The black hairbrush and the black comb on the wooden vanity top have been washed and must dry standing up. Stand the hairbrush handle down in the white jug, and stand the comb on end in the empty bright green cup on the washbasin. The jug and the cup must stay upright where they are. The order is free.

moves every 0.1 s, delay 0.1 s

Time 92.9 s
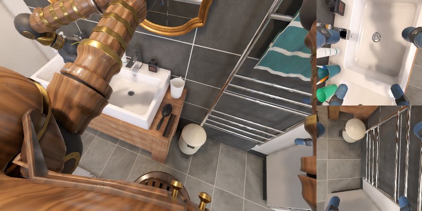C558 R649617305476585547587498549195t500390679i609500679m500609679r391500679e585525326 L420624398543586528550503413145t500586679i579500679m500421679r421500679e486534369

L544513495502515507500t500491500i488500500m500512500r512500500e547511479
L544514495502516507500t500491500i488500500m500512500r512500500e548511476
L544514494502516507500t500491500i488500500m500512500r512500500e545513474
L543514494503515507500t500491500i488500500m500512500r512500500e544513471
L542514494503515507500t500489500i488500500m500512500r512500500e542513469
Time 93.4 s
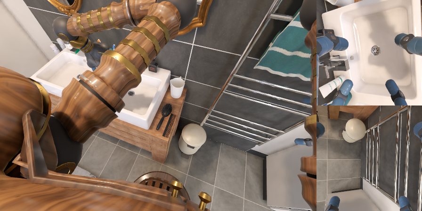C558 R649617305476585547587498549195t500390679i609500679m500609679r391500679e584525326 L444632395538591519521512403113t500571679i561500679m500439679r439500679e511540357

L541514494503515507500t500488500i494500500m500506500r506500500e540512467
L541515494503515507500t500488500i494500500m500505500r505500500e540514464
L541516494503515507500t500487500e538515462
L541516494503515507500t500493498i486500497m500514497r514500497e536525460
L540516493504515507500t500498500i499500500m500501500r501500500e533531458
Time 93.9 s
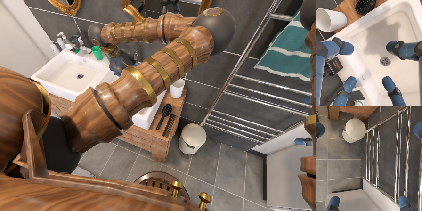C557 R649617305476585547587498549195t500390679i609500679m500609679r391500679e584525326 L467641393530594514490518402083t500552679i550500679m500450679r450500679e533547338

L539517494504515507500t500498500e529524458
L538518494504515507500e525519459
L536518494504515507500t500498500e521518460
L535520494504515507500i501500500
L535521494503515507500
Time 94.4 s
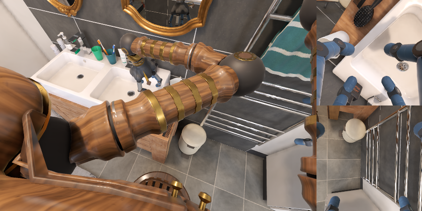C557 R649617305476585547587498549195t500390679i609500679m500609679r391500679e584524327 L489651390520597514460521411080t500550679i549500679m500450679r450500679e549559315

L534521495503515507500
L532523495503515507500e509523466
L531526495502515508500e507521468
L530528495502515508500
L527530496501515508500
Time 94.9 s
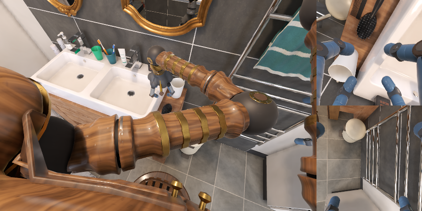C557 R649617306476585547587498549195t500390679i609500679m500609679r391500679e584525327 L507665387509599513433516428080t500550679i550500679m500450679r450500679e556572294

L524533498500515508500
L522536499500515508500e497527486
L518541500498515507500e494529495
L514544501497514506500e491532502
L508545503496513506500e490529509
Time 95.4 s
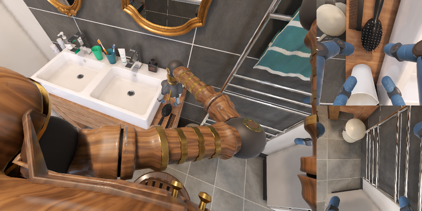C557 R649617306476585547587498549195t500390679i609500679m500609679r391500679e583525327 L519686387498599510413503450080t500550679i550500679m500450679r450500679e555587284

L503542504496511504500e489526514
L500534503496508502500e489522515
L498523502497506501500e491516512
L498511501e495507508
L498503500
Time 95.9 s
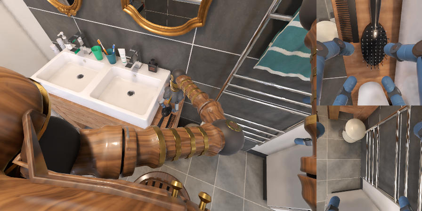C557 R649617306476585547587498549195t500390679i609500679m500609679r391500679e584525326 L521704388492600503406494466080t500549679i550500679m500450679r450500679e549600289

hold
L499499499500500500500
hold
L498500501
L495506504
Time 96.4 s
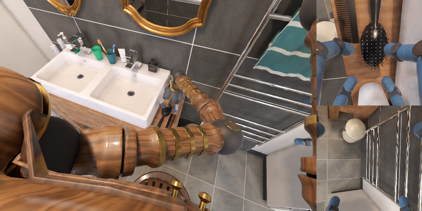C557 R649617306476585547587498549195t500390679i609500679m500609679r391500679e584525327 L521705389492600504406494466080t500549679i550500679m500450679r450500679e549601290

L492513506
L492519505
L494521503
L497520501e494510507
L498517499e495508506
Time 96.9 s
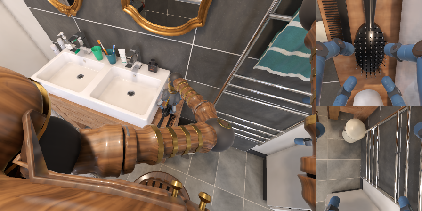C557 R649617306476585547587498549195t500390679i609500679m500609679r391500679e584525327 L518714391492600503406494465080t500550679i550500679m500450679r450500679e546606293

L499510499e496506503
Le498502502
hold
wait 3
L498499499
hold
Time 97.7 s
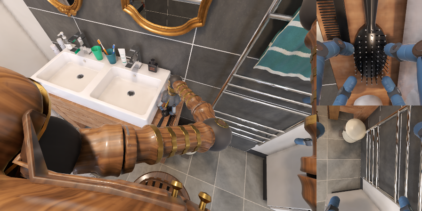C557 R649617306476585547587498549195t500390679i609500679m500609679r391500679e584525327 L518717391492600504406494465080t500550679i550500679m500450679r450500679e545607294

L498499499
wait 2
Lt500497500i497500500m500503500r503500500
Lt500495500i495500500m500505500r505500500
Lt500495500i495500500m500505500r505500500
Lt500495500i495500500m500505500r505500500
